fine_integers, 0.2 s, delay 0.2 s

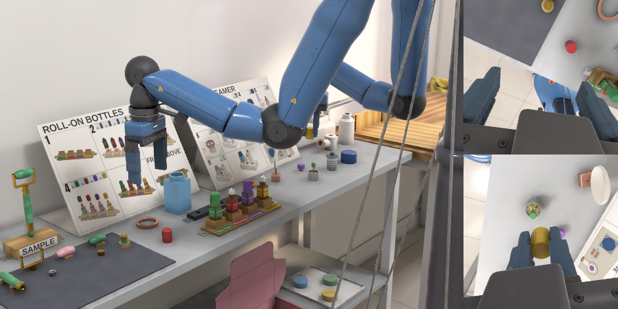R 358 -312 155, 3 -1 -100, 97 22 2, 23. L 522 309 207, 0 0 -100, 0 -100 0, 94. Base. Camera -252 1427 681, 43 -85 -31, -90 -45 -1
35805,-31195,15516,19396,24333,94,2278,52215,30911,20689,-31410,-1,9,9400,0,0,0

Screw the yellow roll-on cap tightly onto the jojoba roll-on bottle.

37608,-20411,16906,10746,29155,258,2,52232,30916,20677,-31416,-1,4,9400,-1,-9,1
